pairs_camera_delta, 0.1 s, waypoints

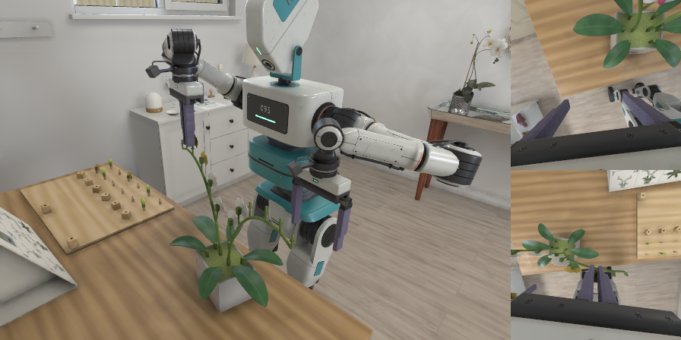R -185 -81 918, -2 91 42, -52 -37 77, 9. L 152 155 832, -2 90 43, -63 -35 69, 128. Base. Camera 713, 2 -90 -43

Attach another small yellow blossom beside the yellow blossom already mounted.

R: position x=+0 y=+1 z=+1 grip=-9 | L: position x=-1 y=+0 z=+0 | base forward=+0 left=+0 turn_left=+0.0
